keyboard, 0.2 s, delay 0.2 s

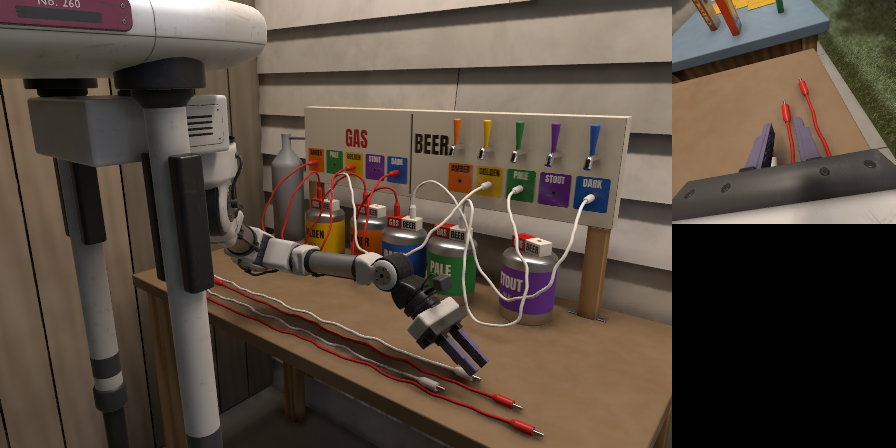R 240 482 806, 61 57 -56, -67 -1 -74, 28. Base. Camera 539, 0 27 96, 100 1 0

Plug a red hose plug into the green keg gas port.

> f2
